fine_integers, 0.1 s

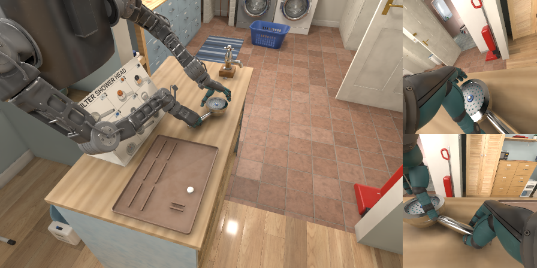R 344 261 16, 12 49 -86, 97 -24 0, 9, tips 16 29 124, 15 63 125, 6 45 63, -10 43 56. L 395 384 62, 0 0 -100, -74 -67 0, 96, tips 15 25 115, 21 -118 116, 4 -119 117, -13 -119 114. Base. Camera 696 -547 784, -27 67 -69, 93 38 0
34369,26091,1613,-21697,-17032,-5860,930,1567,2946,12358,1540,6270,12460,639,4481,6297,-1022,4315,5561,39531,38431,6213,28698,-12753,-49,9600,1484,2480,11549,2078,-11848,11646,402,-11884,11731,-1279,-11937,11357,0,0,0

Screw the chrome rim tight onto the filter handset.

34346,26086,1657,-21701,-17025,-5860,0,1708,4337,11960,1745,4948,12049,636,4491,6301,-1021,4324,5563,39639,38691,6213,28687,-12755,-61,9600,1493,2463,11559,2076,-11928,11573,402,-11867,11736,-1280,-11939,11352,1,5,1
